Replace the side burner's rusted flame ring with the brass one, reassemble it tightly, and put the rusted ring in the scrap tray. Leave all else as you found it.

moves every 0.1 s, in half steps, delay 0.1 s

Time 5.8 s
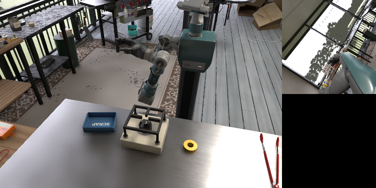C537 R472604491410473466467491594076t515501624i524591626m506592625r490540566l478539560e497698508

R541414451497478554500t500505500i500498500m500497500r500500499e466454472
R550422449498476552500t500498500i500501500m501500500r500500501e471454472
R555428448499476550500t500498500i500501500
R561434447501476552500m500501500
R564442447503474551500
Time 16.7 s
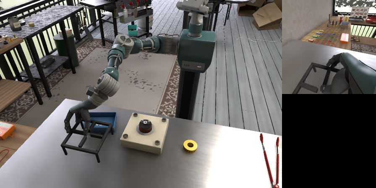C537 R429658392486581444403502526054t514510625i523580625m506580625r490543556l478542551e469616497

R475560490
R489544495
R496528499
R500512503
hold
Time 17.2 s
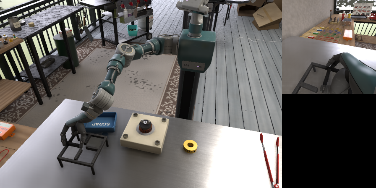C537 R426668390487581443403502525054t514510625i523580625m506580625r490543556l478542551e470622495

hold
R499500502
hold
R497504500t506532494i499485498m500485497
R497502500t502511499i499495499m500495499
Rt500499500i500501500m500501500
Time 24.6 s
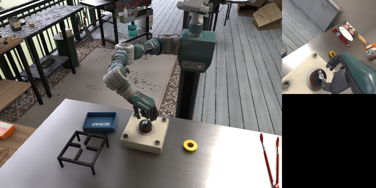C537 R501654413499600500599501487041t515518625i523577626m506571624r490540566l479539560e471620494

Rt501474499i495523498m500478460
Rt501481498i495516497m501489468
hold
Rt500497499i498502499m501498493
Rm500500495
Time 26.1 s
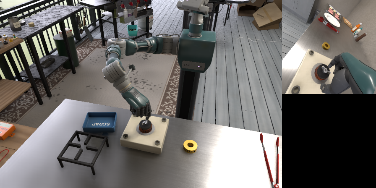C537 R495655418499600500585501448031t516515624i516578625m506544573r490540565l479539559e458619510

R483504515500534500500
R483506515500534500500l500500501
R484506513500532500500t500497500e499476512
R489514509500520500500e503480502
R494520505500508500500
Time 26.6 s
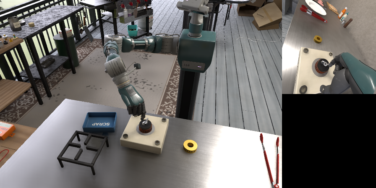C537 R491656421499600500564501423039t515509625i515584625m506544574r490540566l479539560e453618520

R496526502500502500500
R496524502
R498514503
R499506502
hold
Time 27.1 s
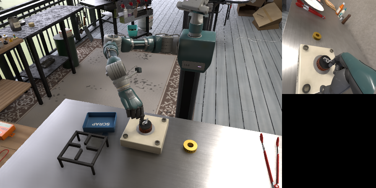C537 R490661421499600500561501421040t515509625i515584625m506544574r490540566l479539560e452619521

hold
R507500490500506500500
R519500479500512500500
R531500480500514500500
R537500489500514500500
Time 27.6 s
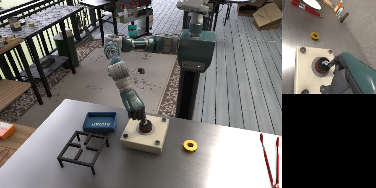C537 R493661419499600500556501417038t515509625i515581625m506544574r490540566l479539560e453618519

R538500505500514500500i500504500
R538500519498516499500i501504500e512468494
R527500531498516499500i501503500e508466503
R514500539500514500500e504472508
R495502538500514500500i501499500e502478511
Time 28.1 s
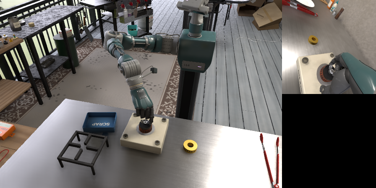C537 R502661422499600500543500410042t515509625i515588625m506544574r490540566l479539560e454614520

R482502533500514500500i501497500
R471500524500514500500i500495500
R466500510500514500500
R467500494500514500500i499495500
R472502481500516500500
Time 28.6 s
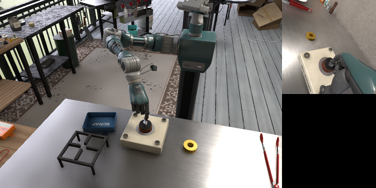C537 R497661428499600500531500405041t515509625i517586625m506544574r490540566l479539560e451613528

R482502470500516500500i498497500
R494502467500516500500
R511502466500516500500i497503500
R527502472500516500500i498505500e536464445
R537502485500514500500i499506500
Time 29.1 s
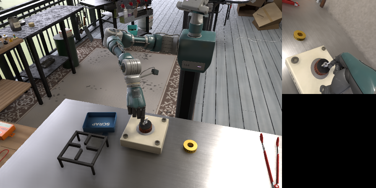C537 R496661420499600500517500401037t515509625i514579625m506544574r490540566l479539560e453612523

R543500501500514500500i500506500
R540500516500514500500
R531500526500514500500i501503500
R516500533500514500500i502500500
R501500537500514500500i502498500
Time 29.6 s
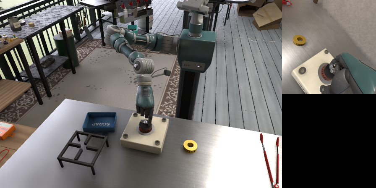C537 R505661422499600500503500400042t515509625i513589625m506544574r490540566l479539560e457607520

R487500532500514500500i502495501
R476500524500514500500i501493501e509480497
R469500510500514500500i500492500e514480488
R465500498502514501500i499493500e518482478
R469502481502516501500i499495500e523482463
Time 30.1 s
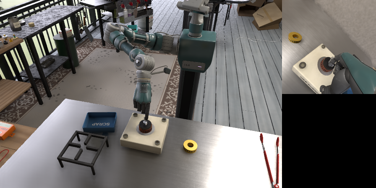C537 R501661427499600500489500401039t515509625i517582626m506544574r490540566l479539560e455605525

R479502471500516500500e530480450
R495502465500516500500i498502500e538476441
R508504464500516500500i498505500
R523504470500516500500i498508500
R536502479500514500500i499509500
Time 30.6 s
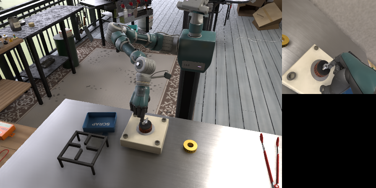C537 R500661420499600500474500404038t515509625i514580626m506544574r490540566l479539560e460603517

R542500495500514500500i500507499
R539500510500514500500
R530500523500514500500i502501500
R520500531500514500500i502498500
R503500534500512500500i502496501e522472489
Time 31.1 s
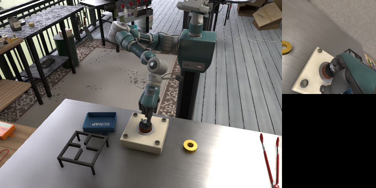C537 R509661421499600500462500408043t515509625i514591625m506544574r490540566l479539560e464600513

R489500534500514500500i502493501
R476500524500514500500i501492501
R466502510501514498500i500492500
R465502495501516498500i499494500
R467502482500516500500
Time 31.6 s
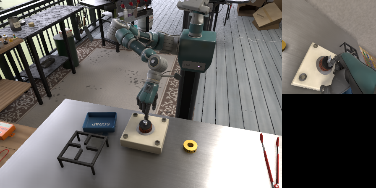C537 R504660426500600500449500414038t515509625i517581625m506544574r490540566l479539560e462598516

R479502471500516500500i498501500
R491502464500516500500i497504500
R510502465500516500500i498504499
R521500473500514500500i499503500
R516500487500508500500i500502500
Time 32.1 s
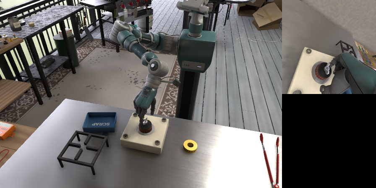C537 R504660418500600500437500422039t515509625i514583625m506544574r490540566l479539560e468598508

hold
hold
R496502502
hold
hold
R497500498500512500500
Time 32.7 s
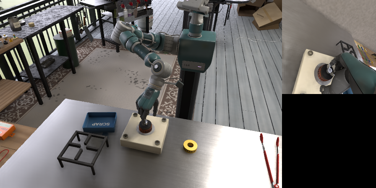C537 R505660417499600500436500423040t515509625i515584625m506544574r490540566l479539560e469598507

R492502494500524500500t500507500i501492500m500500499r500500499l500500499e546482462
R490502493500528500500t500502500i500498500m501500500r499500500l501500500
R492502494499528502500t500504500i500495500m500500501r500500501
R491502496500528500500t500503500i500496500m500500501r500500501
R491502496500526500500i500495500
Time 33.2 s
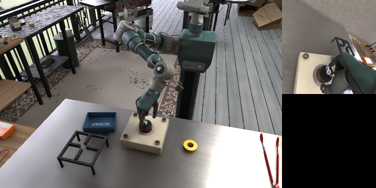C537 R504661415499600500421499439033t515513625i515579625m506544575r490540566l479539560e475597502

R490502498500526500500t500504500i500495500
R491504499500528500500t500504500i500495500
R492502501500528500500t500505500i500495500
R492502501500528500500t500505500i500495500
R492502501500526500500t500505500e548492465
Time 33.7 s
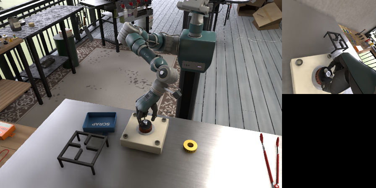C537 R502661414500600500408500461023t515520625i515571625m506544575r490540566l479539560e479597497

R493502503500524500500t500505500
R495500504499516502500t501507498i501492498m500500499r500500499l500500499
Rt500502500i500499500l499500500
hold
hold
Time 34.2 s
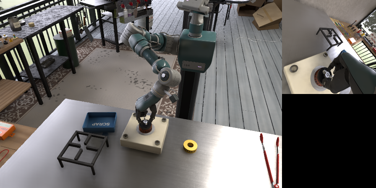C537 R501661414499600500403499475013t515526624i516566625m506544574r490540566l478539559e482597495

R496502502501500498500m500500501l501500500
Rt500503500i500497500r500500501
R496502502t500506500i500495500
Rt500506500i500495500
Rt500505500i500495500
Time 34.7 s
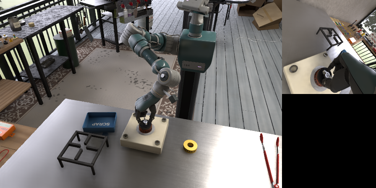C537 R500661414500600501403500475010t515529625i515564626m506544575r490540566l479539560e482597495

Rt500504499i500496499m500500499r500500499
Rt500507498i501493498m500500497r500500497l500500498
Rt500504499i501495499l500500497
Rt500504499m500500497r500500497
Rm500500497r500500497l500501498
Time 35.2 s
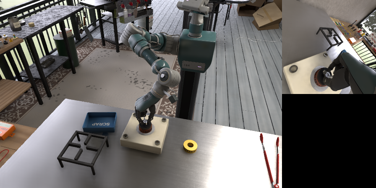C537 R500661414500600501403500475005t515532624i516561625m506544572r490540564l479539557e482597495

Rm500500497r500501498l500501498
hold
R498500503
R498494503
R498488503
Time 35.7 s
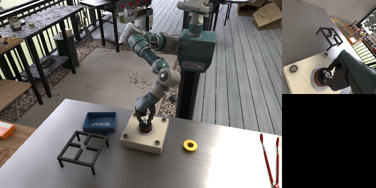C537 R500661414499600501403500475005t515532624i516561626m506544569r490541561l478540555e482597495

R498486503
R497486500
R502486487
R509490472
R516512453500498500500
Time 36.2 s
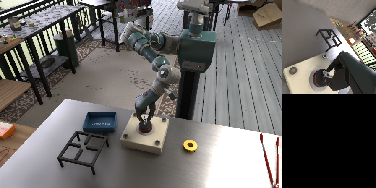C537 R501657412500600501403500475005t515532624i516561626m506544569r490541561l478540555e484596493

R519536440
R517552448e564548440
R509552470e546546454
R501542488
R500528497
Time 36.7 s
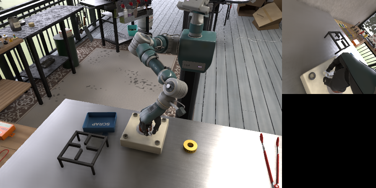C537 R506667399500600501403500474005t515532624i516561626m506544569r490541561l478540555e492607483

hold
R498504503
Rt502504499r500501499
hold
Rt501503499i500497499
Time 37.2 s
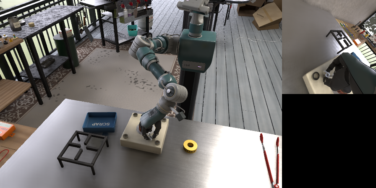C537 R506669399499600500403500474005t516532624i516561626m506544569r490541561l478540555e492608483

R498502503t499501500i500499500r500499500
Rt499500500i500501500r500499501
R498500503t499499500i500502500
Rt500499500i500503500
Rt500498500i500503500
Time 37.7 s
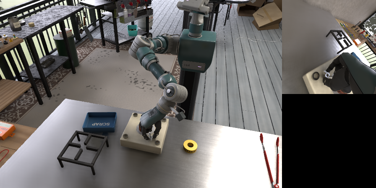C537 R506669399500600501403500474007t515530625i516562626m506544569r490540561l478540555e492608483

R498498503t500495500i500506500m500500501r500500501l500500501
R498484503t500489500i499511500m500500502r500500502l500500502
R497468508496498499500t500485500i499515500m500499503l501499503
R492458519479500495500t500483500i499516500m500499503r500500502
R486456534462500491500t500489500m500500503r500500502l500500502
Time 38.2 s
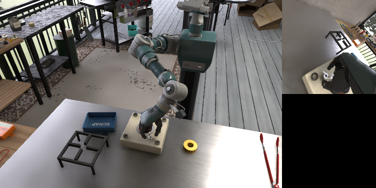C537 R506664399500600497404499474027t515517625i515577626m506543571r490540563l479539558e488604487

R482462546452500489500r500500502l500500502
R480474554450500487500e441474564
R480490557451500486500m500500501e447486563
R480502557453500487500
R485514543462502491500
